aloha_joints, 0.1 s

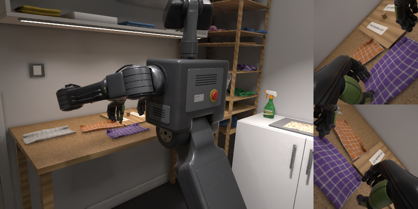R joints 35 34 -30 111 37 -85 20, 509 -173 91, 1 0 -100, 94 33 1, 31, tips 15 24 125, 21 70 125, 4 70 125, -13 71 122, -27 72 109. L joints 73 25 -84 107 39 -82 74, 492 15 90, 1 0 -100, -99 16 -1, 31, tips 15 -24 124, 21 -70 125, 4 -70 125, -13 -70 121, -28 -72 109. Torso joints 461. Base. Camera -551 645 453, 74 -64 -22, -65 -76 3
[1.266, 0.428, -1.459, 1.871, 0.676, -1.438, 1.283, 0.33, 0.015, -0.024, 0.124, 0.021, -0.070, 0.125, 0.004, -0.070, 0.125, -0.013, -0.070, 0.121, -0.028, -0.072, 0.109, 0.619, 0.587, -0.528, 1.945, 0.649, -1.487, 0.356, 0.33, 0.015, 0.024, 0.125, 0.021, 0.070, 0.125, 0.004, 0.070, 0.125, -0.013, 0.071, 0.122, -0.027, 0.072, 0.109, 0.461, 0.000, 0.000, 0.000]

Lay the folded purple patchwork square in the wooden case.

[1.240, 0.520, -1.477, 1.964, 0.661, -1.387, 1.252, 0.33, 0.015, -0.023, 0.124, 0.021, -0.069, 0.125, 0.004, -0.070, 0.125, -0.013, -0.070, 0.121, -0.028, -0.072, 0.109, 0.555, 0.567, -0.560, 2.053, 0.550, -1.544, 0.484, 0.33, 0.015, 0.024, 0.125, 0.021, 0.070, 0.126, 0.004, 0.070, 0.125, -0.013, 0.071, 0.122, -0.027, 0.073, 0.109, 0.461, 0.000, 0.000, 0.000]
